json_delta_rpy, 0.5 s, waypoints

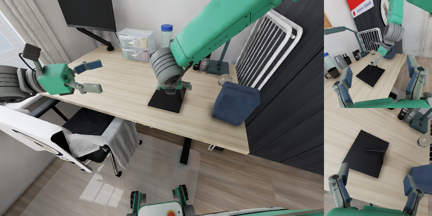R 523 -108 158, 57 -25 -78, -27 -96 11, 116. L 445 136 292, 21 -97 -7, -98 -21 -2, 116. Base. Camera 119 -10 485, 66 -7 -74, -11 -99 0

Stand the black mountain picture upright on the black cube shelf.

{"right": {"position": {"x": 20.1, "y": -18.0, "z": -32.4}, "rotation": {"roll": 0.1, "pitch": 0.0, "yaw": 0.0}, "grip": 0.53}, "left": {"position": {"x": 0.1, "y": -0.4, "z": -0.1}, "rotation": {"roll": 0.0, "pitch": -0.1, "yaw": 0.0}}, "base": {"forward": 0.3, "left": -0.8, "turn_left": 0.0}}
